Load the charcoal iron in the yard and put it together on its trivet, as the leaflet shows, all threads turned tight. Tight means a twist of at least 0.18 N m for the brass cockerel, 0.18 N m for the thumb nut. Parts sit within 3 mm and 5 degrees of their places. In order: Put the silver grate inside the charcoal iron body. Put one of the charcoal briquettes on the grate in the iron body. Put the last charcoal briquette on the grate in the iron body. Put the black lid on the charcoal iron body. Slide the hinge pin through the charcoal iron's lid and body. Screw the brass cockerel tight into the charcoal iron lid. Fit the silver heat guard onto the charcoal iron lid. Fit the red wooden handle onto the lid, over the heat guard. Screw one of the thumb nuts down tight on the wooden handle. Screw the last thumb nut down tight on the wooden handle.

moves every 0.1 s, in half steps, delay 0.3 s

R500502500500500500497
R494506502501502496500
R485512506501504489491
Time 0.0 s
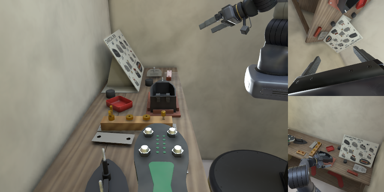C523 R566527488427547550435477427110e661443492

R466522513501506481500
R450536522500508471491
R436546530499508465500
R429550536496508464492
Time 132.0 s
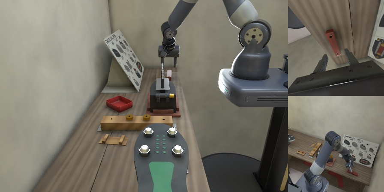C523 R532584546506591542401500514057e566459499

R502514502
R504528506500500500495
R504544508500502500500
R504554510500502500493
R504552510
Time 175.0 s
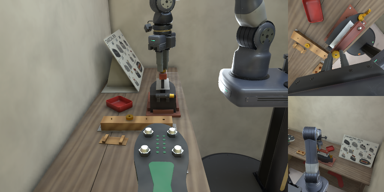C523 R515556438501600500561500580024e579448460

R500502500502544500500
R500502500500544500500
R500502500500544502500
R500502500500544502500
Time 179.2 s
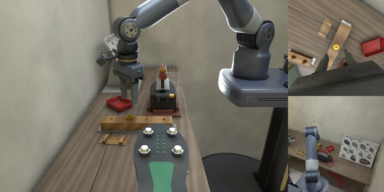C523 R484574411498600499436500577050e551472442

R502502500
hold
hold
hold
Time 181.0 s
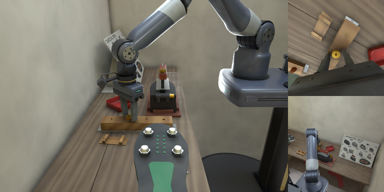C523 R484590411500600500434500575040e545481439

hold
R500502502500500500461
hold
hold
R502500500
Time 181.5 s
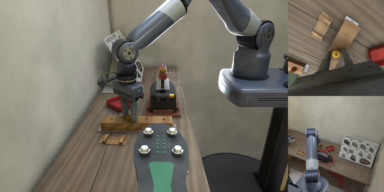C523 R484590411500600500434501575039e545481439

hold
hold
hold
R500490500
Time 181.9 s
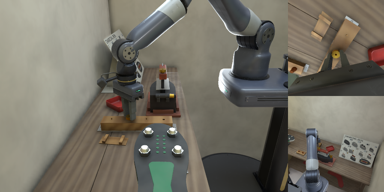C523 R484590411500600500434501575026e545481439

R502474502500498500500
R506450510500490500500
R512430522500478500500
R523422538500458500500
R535422553500440500500
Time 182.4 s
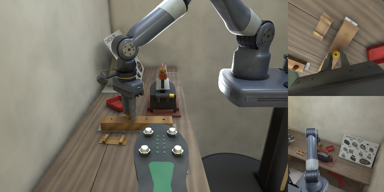C523 R484586411500600500433501574026e546480440

R537428559500432500500
R537434561500430500500
R539442563500430500500
R539446561502430500500
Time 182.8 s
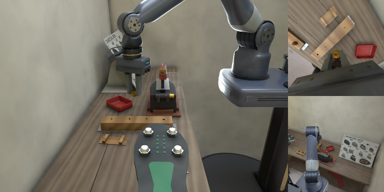C523 R489571419500600499414500551026e554467446

R537450561502430500500
R537452561500430498500
R539456563500428498500
R539458561500428500500
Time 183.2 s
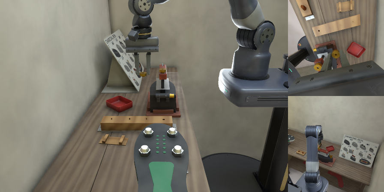C523 R498556433499600499400499494026e566456455

R539462561500430500500
R537466561500430500500
R535474559500432500500
R533482555500438500500
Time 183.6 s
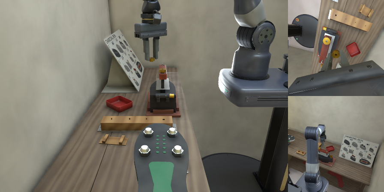C523 R505547445500600499414499450026e577449463

R529494547502444500500
R525504539502454500500
R515520524500470500500
R508530514500484500500
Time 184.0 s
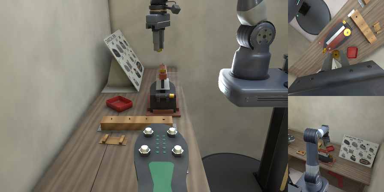C523 R514541459500600499453499412026e587445468

R504528504
R502518502
hold
R500504500
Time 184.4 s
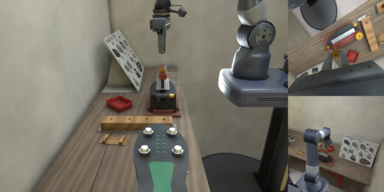C523 R517545464500600499471499404026e589444470

hold
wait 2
R500508500500500502500
R500516500
R502522498
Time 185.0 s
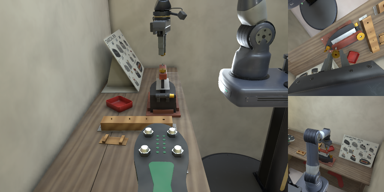C523 R517547464500600499471499404026e588445470

R502526498
R500530500
R500532500
R500526500
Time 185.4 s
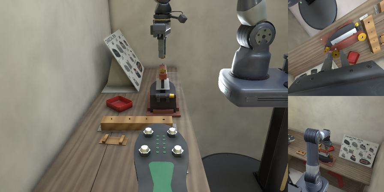C523 R517550463499600499471499404026e587445469

R500518500
hold
hold
R500506500500550500500
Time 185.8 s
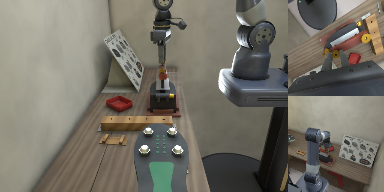C523 R517556463499600500471499404026e584446469

R500506498498598500500
R500504498498616500500
R500504498500618500500
R500504498498616500500
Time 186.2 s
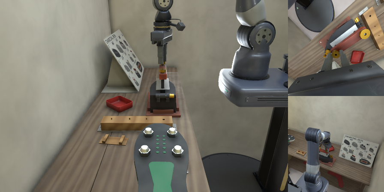C523 R517556464499600500458500409026e583446469

R500504498498616502500
R498504498498618502500
R498504498498618500500
R498504498498618500500
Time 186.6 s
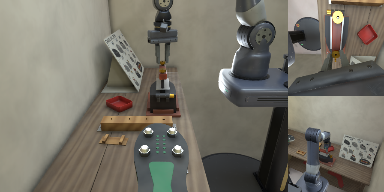C523 R517556464500600500404500473026e583446469

R498504498498618502500
R498504498498618502500
R498504498498618500500
R496504498498618500500
